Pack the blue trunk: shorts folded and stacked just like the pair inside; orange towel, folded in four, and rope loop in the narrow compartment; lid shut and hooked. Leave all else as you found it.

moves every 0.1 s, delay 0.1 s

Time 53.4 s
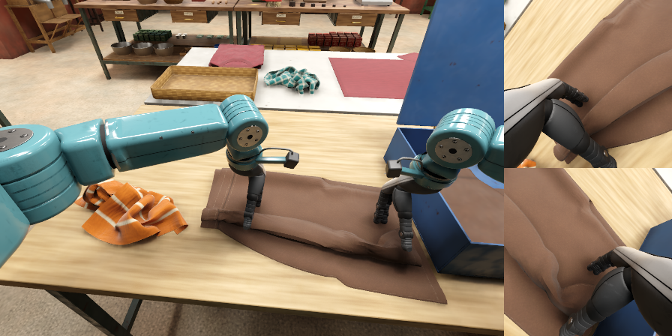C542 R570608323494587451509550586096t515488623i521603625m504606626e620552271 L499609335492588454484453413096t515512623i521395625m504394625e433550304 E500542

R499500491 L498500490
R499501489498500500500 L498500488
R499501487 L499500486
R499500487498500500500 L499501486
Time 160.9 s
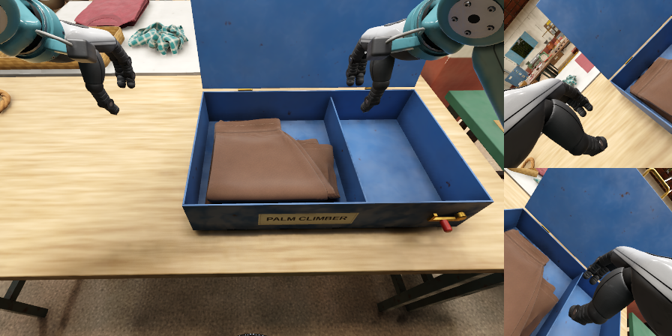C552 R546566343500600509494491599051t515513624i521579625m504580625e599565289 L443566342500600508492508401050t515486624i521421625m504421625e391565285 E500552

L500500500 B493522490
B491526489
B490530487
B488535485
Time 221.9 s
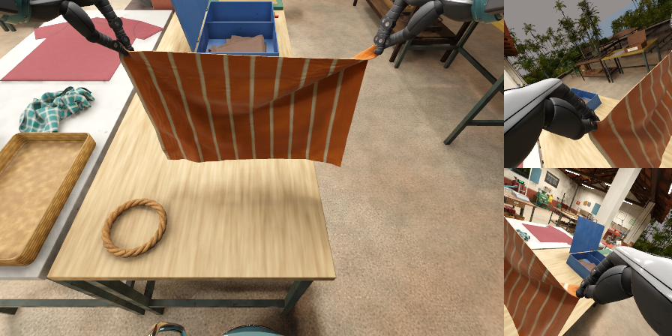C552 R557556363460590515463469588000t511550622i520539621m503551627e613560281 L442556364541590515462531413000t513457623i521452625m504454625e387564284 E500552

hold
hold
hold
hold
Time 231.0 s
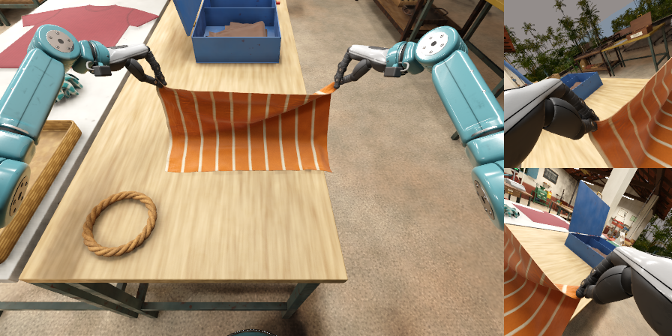C552 R555595393460590516464469588000t511550622i520539621m503551627e588570295 L441594395540590515462531413000t513457623i521452625m504454625e410569297 E500552

R501511509501500500500 L501511509
R501510507 L501510507
R501509505 L500509504
R501509502 L500509502501500500500
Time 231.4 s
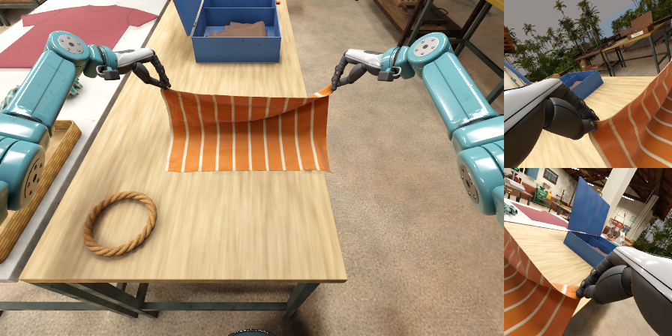C552 R555599397460590516464468588000t511550622i520539621m503551627e582566298 L441599399540590516462532413000t513457623i521452625m504454625e416565301 E500552

R500509497501501500500 L500509498502500500500
R500508492503501500500i497483489 L500509492502499500500
R501508487503501500500 L499508486503499499500
R501507483503501501500 L499507482503499499500
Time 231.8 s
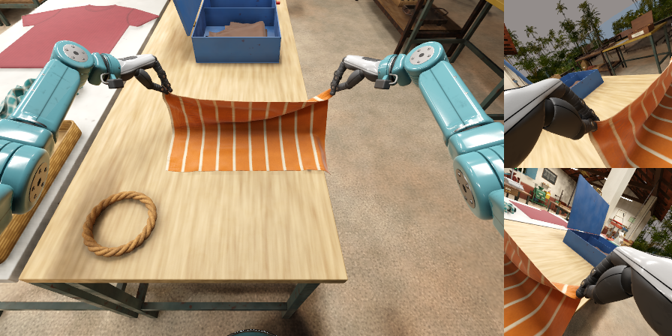C552 R556603396460590518464466587000t511550622i520539621m503551627e583570297 L441603398540590518462534414000t513457623i521452625m504454625e415568299 E500552

R500508481503501501500 L499507481503499499500
R500508481503501500500 L500508482502499500500
R500508483502501500500 L500509483502500500500
R500509485502501500500 L501509485503500500500
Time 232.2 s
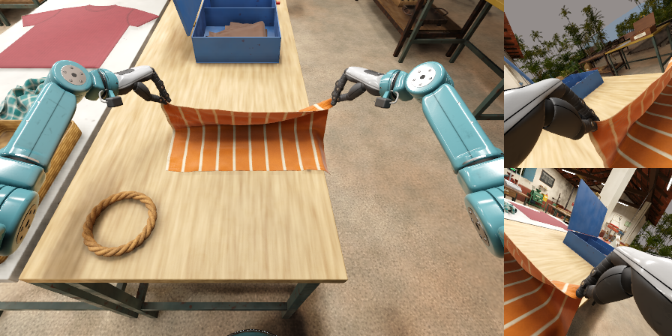C552 R556606389460589523466462586000t511550622i520539621m503551627e590580288 L441606391541589522464537414000t513457623i521452625m504454625e408579290 E500552

R500510486502500501500 L500510486503500499500
R500511487503500501500 L500511486502500499500
R500511487 L500511487502500500500
R500511486502500500500e509509485 L500511487503500500500
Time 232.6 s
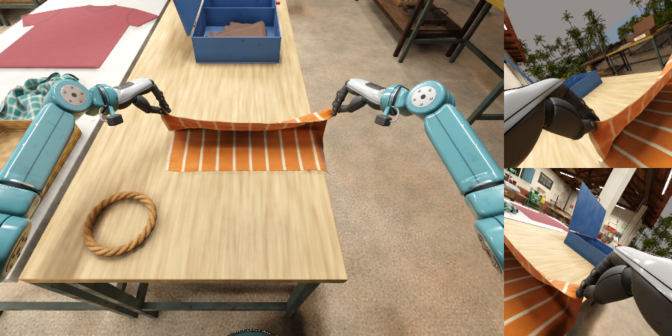C552 R556610383460588526467459585000t511550622i520539621m503551627e593586281 L441610385541588525465541416000t513457623i521452625m504454625e405586283 E500552

R501511487503500500500e509508485 L500511487
R500512487503500500500 L500512487502500500500
R500512487502500500500 L500512487503499500500e493508484
R499512487502501500500 L500512487e493508484
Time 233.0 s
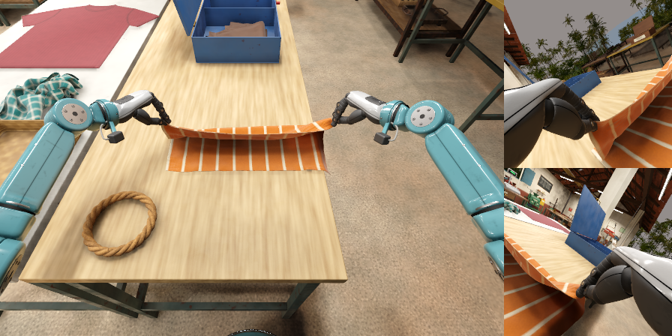C552 R556615377460587530467456583000t511550622i520539621m503551627e597590273 L441615379541587529465544417000t513457623i521452625m504454625e402591274 E500552

R500512487503501500500 L500512487502500500500
R500512487 L500512488503500500500
R500512488502500500500 L500512488503500500500
R500512488502500500500 L500512487502500500500
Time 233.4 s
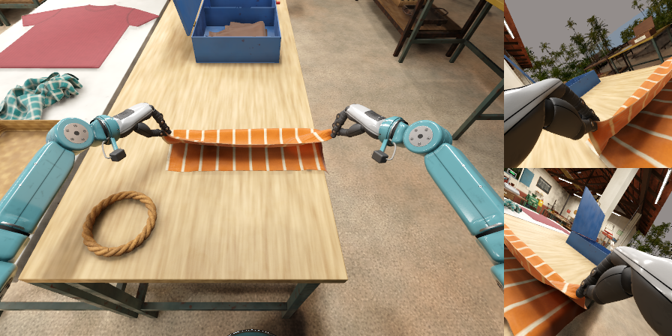C552 R556619372460586533468453582000t511550622i520539621m503551627e598593268 L441619374540586532466547419000t513457623i521452625m504454625e400594270 E500552

R500513488503500500500 L500512488502499500500
R500512488503501500500 L500512488503499500500
R500511489502501500500 L500512489
R500510491 L500510491502500500500
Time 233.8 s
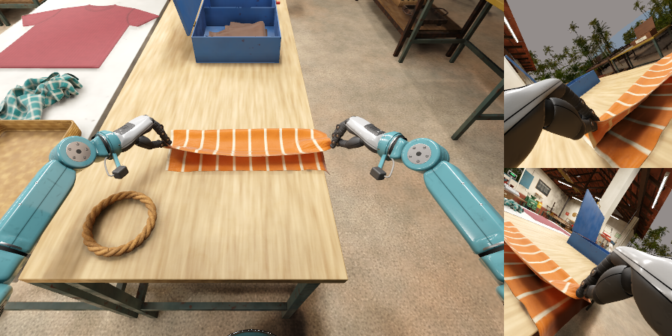C552 R555625367460584536468450581000t511550622i520539621m503551627e599596262 L441624369540584536467550420000t513457623i521452625m504454625e399597263 E500552

R500508494501500500500 L500508494
R500506496501500500500 L500506496501500500500
L500503497
R500500499
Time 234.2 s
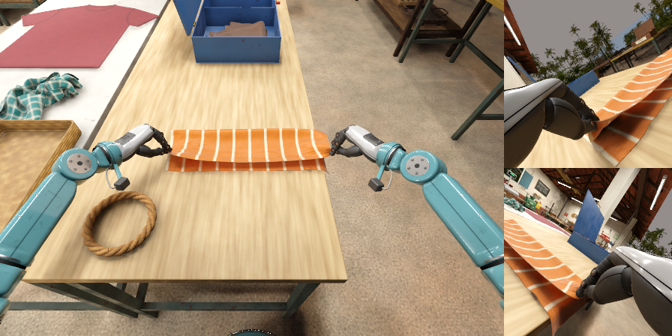C552 R555628365461584538469449580000t511550622i520539621m503551627e599597258 L441628366540584538467551421000t513457623i521452625m504454625e399599260 E500552

hold
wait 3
R500501500
R500502500 L500501500
R500503499501500500500 L500502499
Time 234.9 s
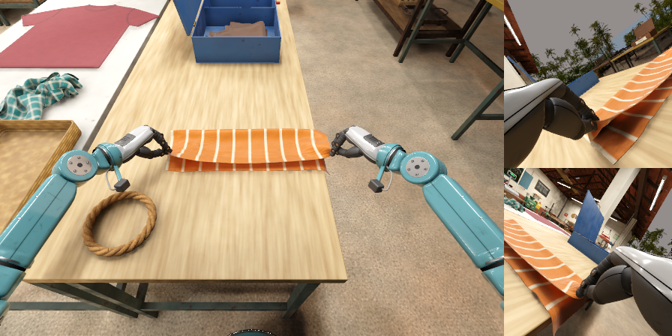C552 R556628364461584538469449580000t511550622i520539621m503551627e600598258 L441628366540584538467551421000t513457623i521452625m504454625e399599260 E500552

R500504498 L501504497501500500500
R500506497 L501505496
R501508496501500500500 L500507495501500500500
R501509496 L499507495501500500500
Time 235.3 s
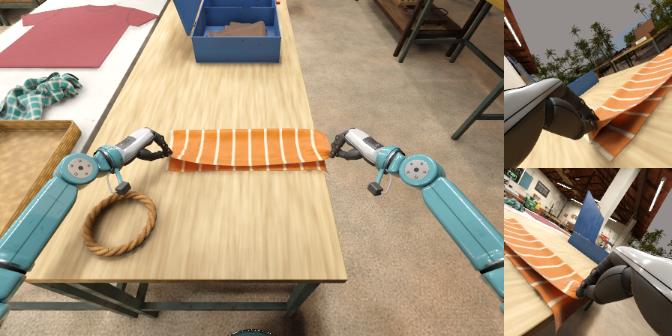C552 R555630364461583539469448580000t511550622i520539621m503551627e599598257 L441629365540583538467552421000t513457623i521452625m504454625e400599259 E500552

R501509496501500500500 L500508495
R500509496501500500500 L500507495501501500500
R500509496 L500508495501501500500
R500508496501500500500 L500507495
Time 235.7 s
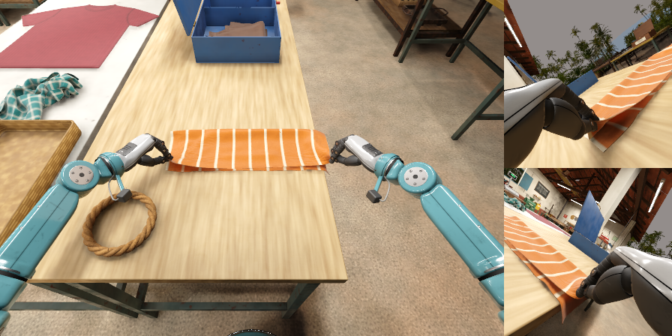C552 R556634362461583540469447579000t511550622i520539621m503551627e599599255 L441633363540583539467553422000t513457623i521452625m504454625e400601256 E500552

R501508496 L500507495501500500500
R501507497501499500500 L500506496
R501506498 L500505497501500500500
R500504498 L500503498
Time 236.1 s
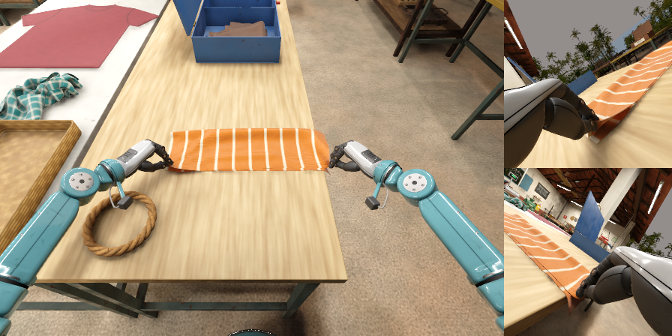C552 R556637361460582541468446578000t511550622i520539621m503551627e597601254 L441636361540582540466554423000t513457623i521452625m504454625e401602254 E500552

hold
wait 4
Rt509532480m503482490 Lt507463478i496526485m502513491
Rt507518489i499495496m502492493 Lt505476487i498513493m501504495
Rt505493500i502516504m501507498 Lt503501498i500494499m500489500
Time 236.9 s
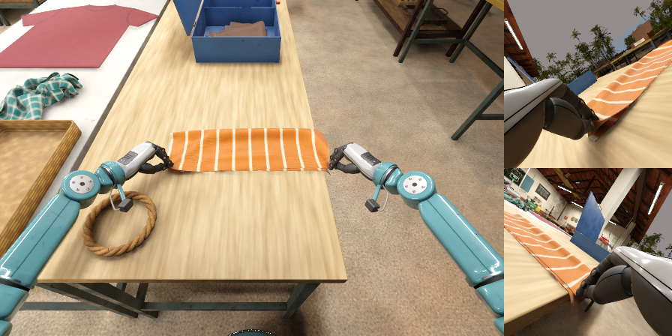C552 R556638360460582541468446578000t511550622i520539621m503551627e597601253 L441636360540582540466554423000t513457623i521452625m504454625e401602254 E500552

Rt504476503i502524505m501517501 L500499500t502518502i501481501m500482501
Rt504471504i502527505m500511500 Lt502522502i501480500m500480500
Rt506466505i502530505m501510499 Lt501521502i499482500m501484500
Rt507461506i501535507 Lt500508500i499493500m500493500
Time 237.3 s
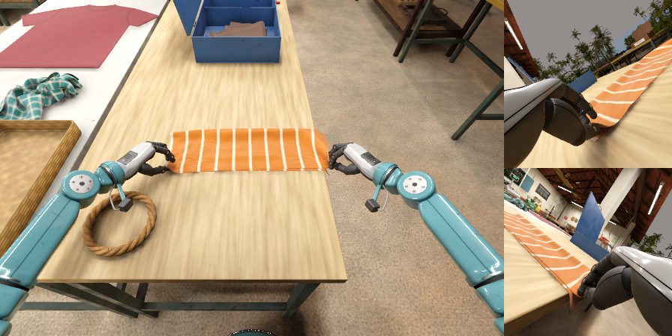C552 R556638360460582541468446578000t511550618i520541617m504565627e597601253 L441636361540582540466554423017t515469624i522436625m504437625e401602254 E500552

Rt508456507i500543508 Lt500501500i499499500
Rt510451507i500551509 Li500502500
Rt504488501i500514502 Lm500501500
Rt498510500i501491501 Lt500499500
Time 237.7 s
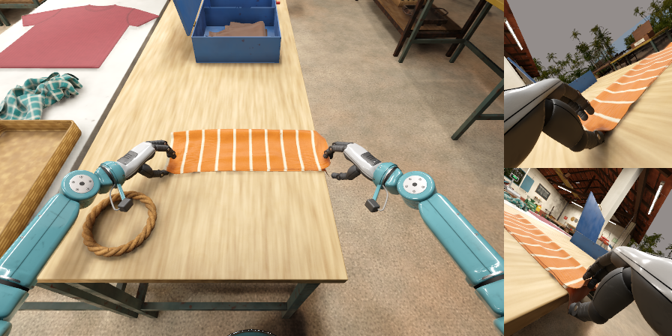C552 R556638360460582541468446578050t518510624i520582625m504569625e597601253 L441636361540582540466554423032t515477624i521430625m504430625e401602254 E500552

Rt498517501i501483501
Rt498513500i500488500
Rt498507500
hold
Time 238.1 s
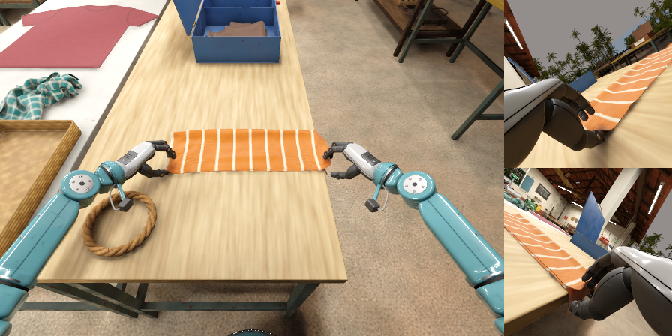C552 R556638360460582541468446578034t517521625i521571626m504569625e597601253 L441636360540582540466554423030t515476624i521430625m504431625e401602254 E500552

Rt499501500
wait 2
R500499500 L500499500
hold
L500499500
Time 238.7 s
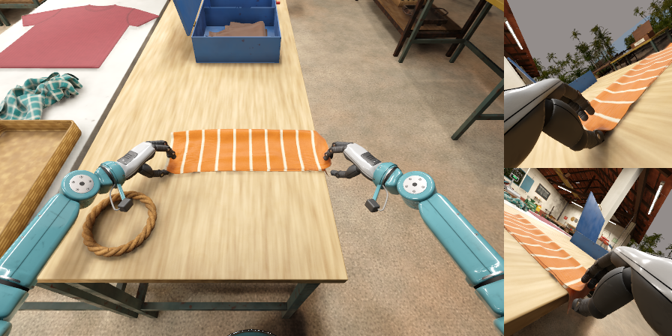C552 R556638360460582541468446578030t515524625i521570625m504569625e597601253 L441636360540582540466554423030t515476624i521430625m504431625e401602254 E500552

L500499500
R500499500
L500499500
hold
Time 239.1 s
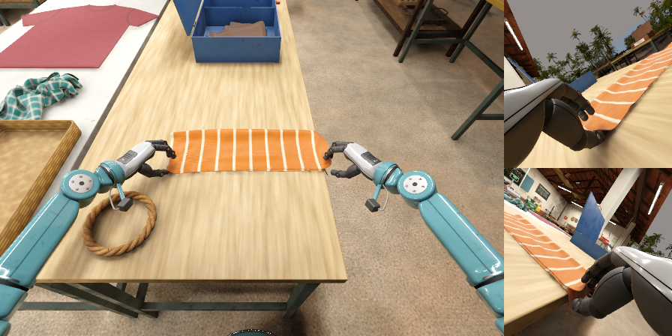C552 R556637360460582541468446578030t515524625i521570625m504569625e597601253 L441636360540582540466554423030t515476624i521430625m504431625e401602254 E500552

hold
L500500499
R502500499 L498500498
R504500497 L497500496
R506500495 L496499494
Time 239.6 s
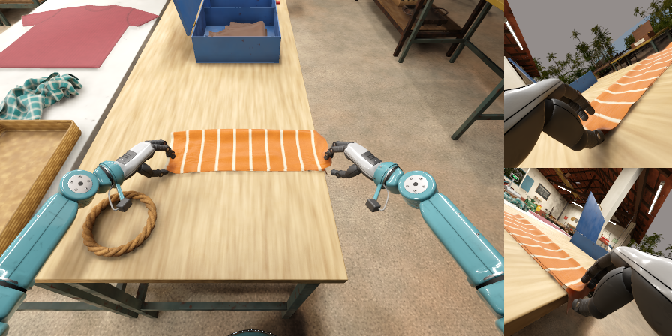C552 R556637360460582541468446578030t515524625i521570625m504569625e598601253 L440635360540582541466554423030t515476624i521430625m504431625e400602253 E500552

R507500493 L494499492
R508500492 L493498490
R509499492 L494498490
R508497492 L494497490
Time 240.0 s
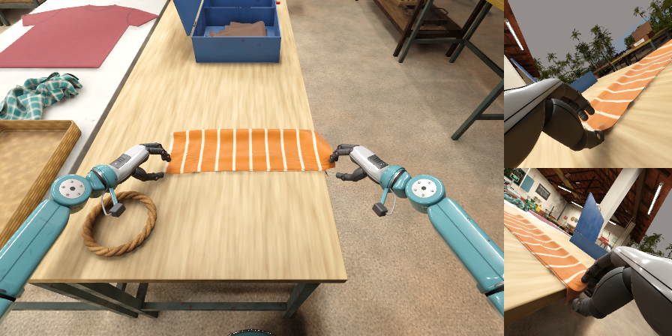C552 R559637357460582541468446578030t515524625i521570625m504569625e599601250 L438635356540582540466554423030t515476624i521430625m504431625e398601250 E500552

R508496492 L495495491
R507494492 L495494491
R507492492 L495493492
R506489492 L496491492
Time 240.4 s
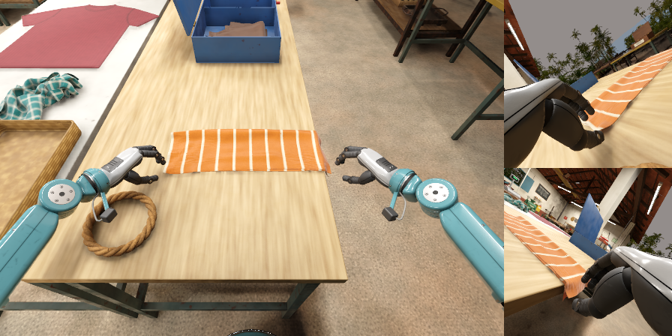C552 R563635353460582541468446578030t515524625i521569625m504569625e602599247 L436633353540582541466554423030t515476624i521430625m504431625e395600246 E500552

R505488492 L496490493
R504488493 L497490494
R503489495 L498490495
R503491496 L498492496
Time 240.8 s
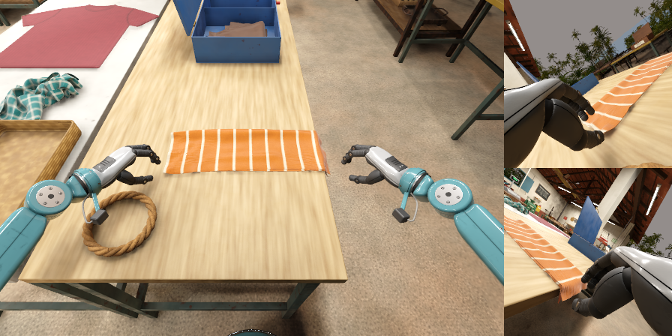C552 R565630350460582541468446578030t515524625i521569625m504569625e607597244 L434628350540582541466555423030t515476624i521430625m504431625e392598243 E500552

R502493497 L499495497
L500497499
R500499500
hold
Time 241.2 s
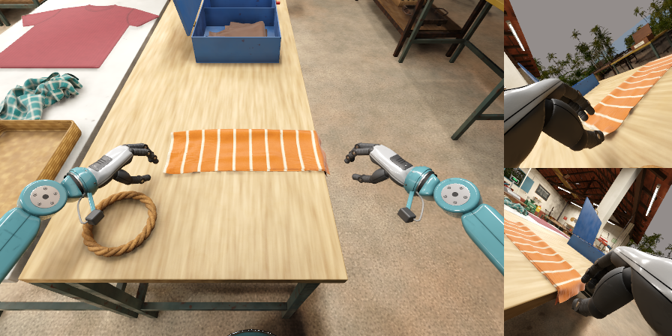C552 R565628349460582541468446578030t515524625i521569625m504569625e609595242 L434626349540582540466554423030t515476624i521430625m504431625e390597242 E500552

hold
R499499500m500501500 Lt500501500i500499500m500499500
R498496498501501500500t500494500i500506500m500506500 L502497498501500500500t500506500i500494500m500493500
R496492495t500488500i500512500m500512500 L504493496502499499500t500512500i500488500m500488500
R492487491502502501500t500489500m500511500 L508489494502498499500m500489500
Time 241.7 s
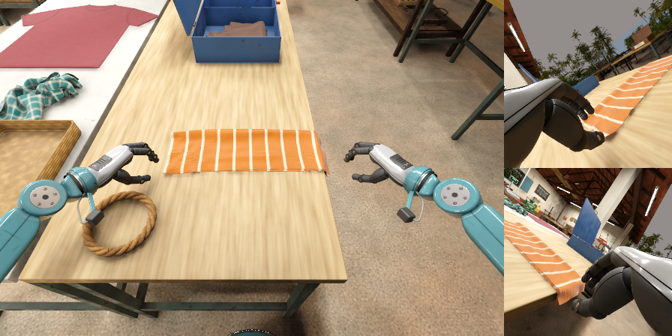C552 R565627349461582542469445578037t515521625i521573625m504573625e609595242 L434626348540582541466555424037t515479624i521427625m504427625e390597242 E500552

R488483489503502501500 L511486492502497499500
R484482486504502502500 L515484490503497499500
R481482485504503502500 L519484488504497498500
R479484484505504502500 L522485487505497497500
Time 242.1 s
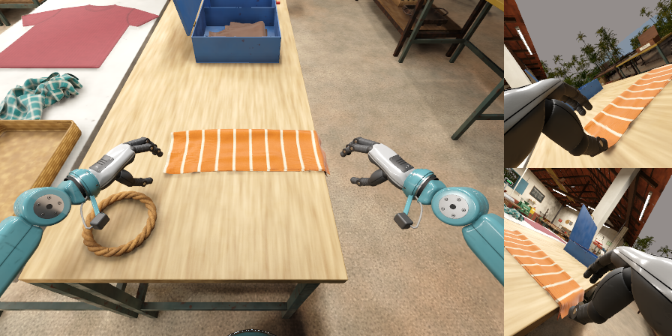C552 R559620344460579547472441576054t515512625i521581625m504582625e610595237 L439620345540579546470559425054t515488624i521419625m504418625e391598238 E500552

R478486484506505503500 L523488486506496497500
R476488484506505503500 L524489486506495497500
R475489484506504503500 L525490485506495497500
R473491485506504503500 L527491485506495497500
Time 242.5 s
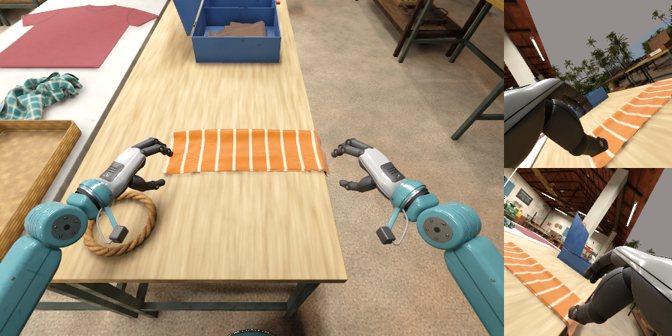C552 R550614338461573556479434572054t515512625i521581625m504582625e598604228 L449614339540573555478566428055t515488624i521418625m504418625e401605230 E500552

R472493485506504503500 L529493485506496497500
R473495486505504502500 L528494485505496497500
R475497488504504502500 L524496487505497498500
R480498491503503502500 L519498490504497499500
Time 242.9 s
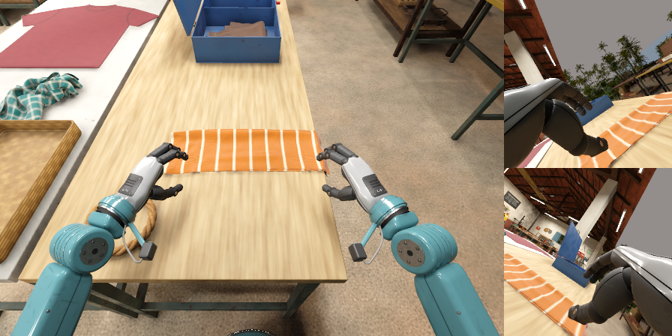C552 R538611332462567564486428568054t515512625i521581625m504582625e582610219 L461611333539567563485572432055t515488624i521418625m504418625e417611221 E500552

R486499494503502501500 L514499493502498499500
R493500497 L508499496501499499500
hold
hold
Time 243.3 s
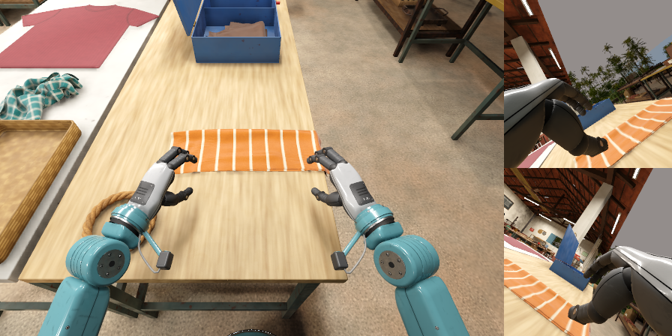C552 R533610330463565567489426566054t515512625i521581625m504582625e573612215 L465610331538564566488574434055t515488624i521418625m504418625e426612216 E500552

hold
hold
B500498502
B499493506
B497486511
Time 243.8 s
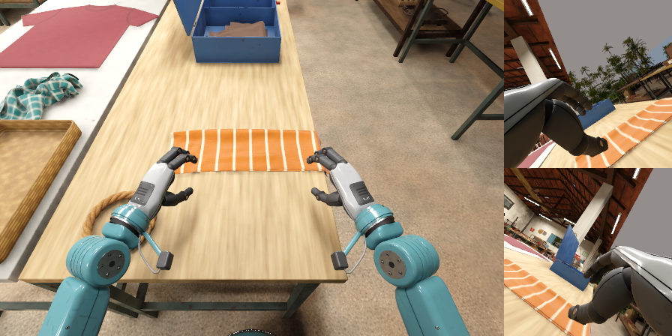C552 R534610330463565567489426566054t515512625i521581625m504582625e573612215 L465610331538565566488574434055t515488624i521418625m504418625e426612216 E500552

B496478518
B495470524
B494463530
B494457535
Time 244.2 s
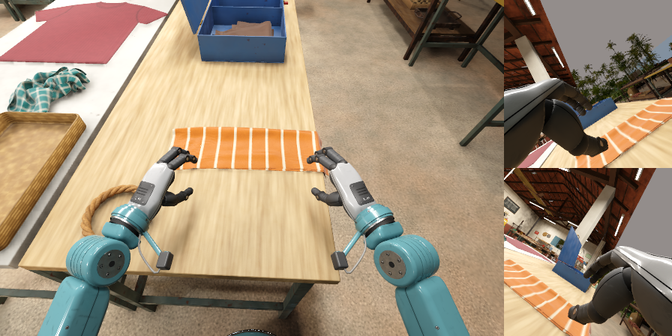C552 R534610330463565567489426566054t515512625i521581625m504582625e573612215 L465610331539565566488574434055t515488624i521418625m504418625e426612216 E500552

B493451540
B492446544
B492441547
B492438551
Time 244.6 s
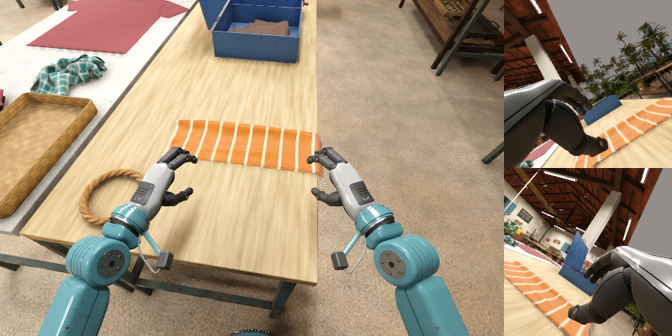C552 R534610330463565567489426566054t515512625i521581625m504582625e577612216 L465610331539564566488574434055t515488624i521418625m504418625e429612214 E500552

B491435553
B491432555
B491431556
B491431557
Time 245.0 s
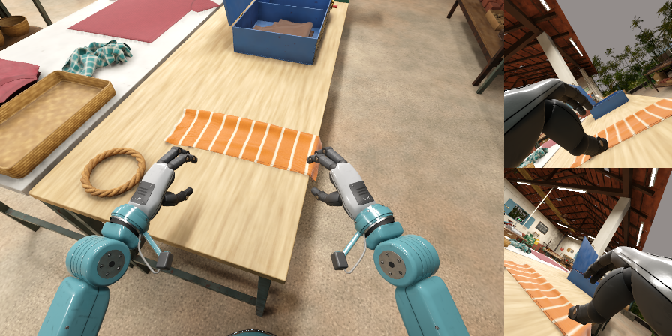C552 R534610330463565567489426566054t515512625i521581625m504582625e577612216 L465610331539564566488574434055t515488624i521418625m504418625e429612214 E500552

B491431556
B491432555
B492434554
B492437552
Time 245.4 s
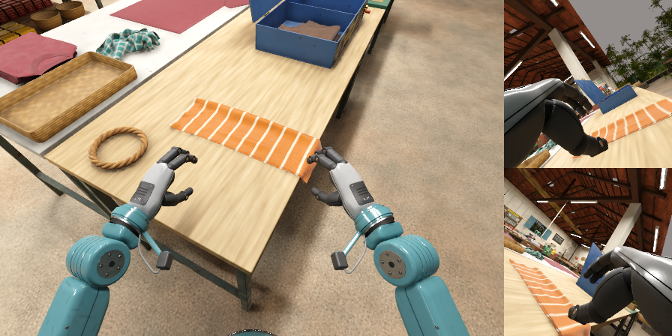C552 R533610330463565567489426566054t515512625i521581625m504582625e576612216 L465610331539565566488574434055t515488624i521418625m504418625e429612214 E500552

B492441548
R499500500 B492445545
B493450541
B494456536
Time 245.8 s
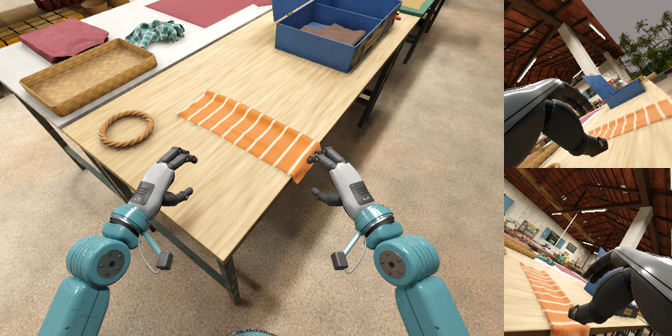C552 R533610330463565567489426566054t515512625i521581625m504582625e575612215 L465610331538565566488574434055t515488624i521418625m504418625e428612214 E500552

B494462531
B495469525
B496476519
B497484514
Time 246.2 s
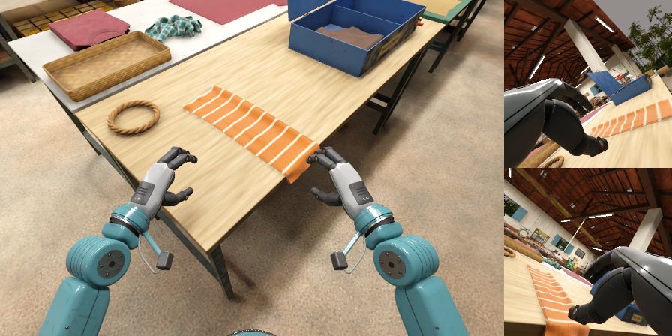C552 R533610330463565567489426566054t515512625i521581625m504582625e573612215 L465610331538565566488574434055t515488624i521418625m504418625e425612216 E500552

B498491508
R499500500 B499496503
B500494504
B501488510
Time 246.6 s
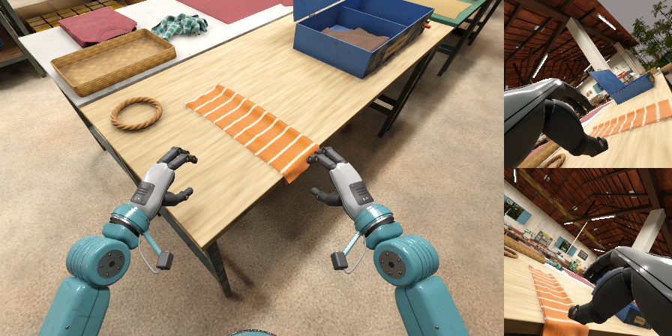C552 R533610330463565567489426566054t515512625i521581625m504582625e573612215 L465610331538565566488574434055t515488624i521418625m504418625e425612216 E500552

B501479516
B500471521
B501464526
B501459531
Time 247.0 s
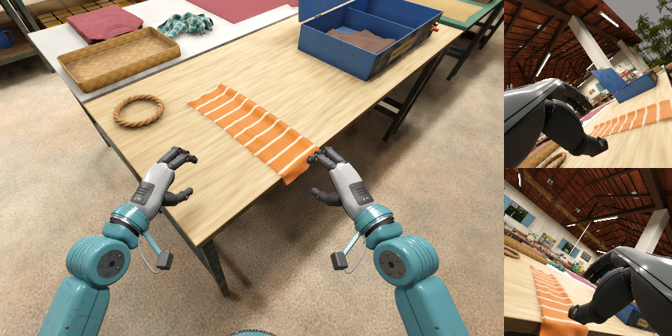C552 R534610330463565567489426566054t515512625i521581625m504582625e573612215 L465610331539565566488574434055t515488624i521418625m504418625e426612216 E500552

B502453536
B502448540
B503443543
B503439546
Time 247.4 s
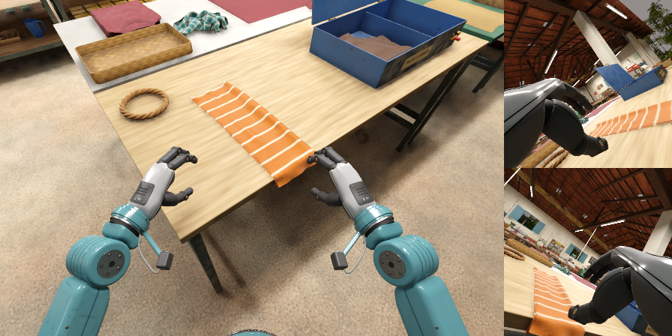C552 R533610330463565567489426566054t515512625i521581625m504582625e573612215 L465610331539564566488574434055t515488624i521418625m504418625e425612216 E500552

B503436549
B503433551
B504431553
B504430554
